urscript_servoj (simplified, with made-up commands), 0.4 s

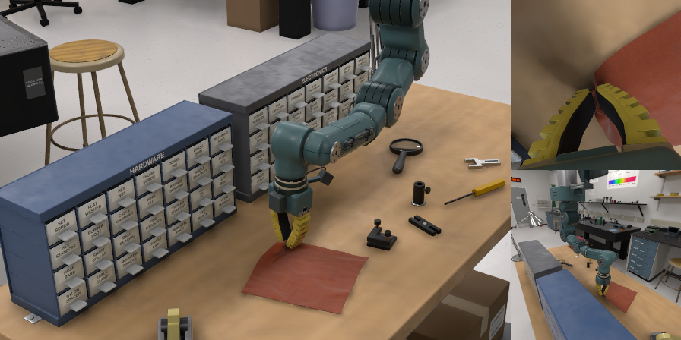R joints -8 -20 77 45 -3 -101 15, 391 -17 920, 0 -4 -100, 14 99 -4, 0. Torso joints 376. Base. Camera 1598 853 1852, -70 -55 -46, -61 79 -3
servoj([-0.1372, -0.3561, 1.3372, 0.7793, -0.0448, -1.7679, 0.2691])
rq_move(254)
set_torso([0.376])
set_base([0.000, 0.000, 0.0000])

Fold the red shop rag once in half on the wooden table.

servoj([-0.2937, -0.4209, 1.3910, 0.8343, -0.1893, -1.8187, 0.1338])
rq_move(255)
